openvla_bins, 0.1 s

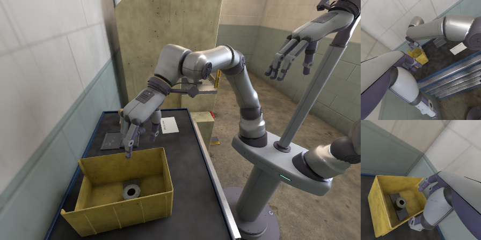R -109 66 440, -19 88 44, -57 27 -78, 44, tips 17 6 136, 27 97 138, 5 36 99, -11 31 88. L 312 -138 459, -4 82 57, 96 -12 25, 106, tips 17 12 136, 28 -115 137, 5 -116 138, -18 -116 134. Camera 1437, 4 -82 -57

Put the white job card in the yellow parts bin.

132 118 142 130 139 131 92 128 129 128 128 128 130 128 128 128 128 128 128 128 128 128 128 128 128 255 128 128 128 128 128 128 128 128 128 128 128 128
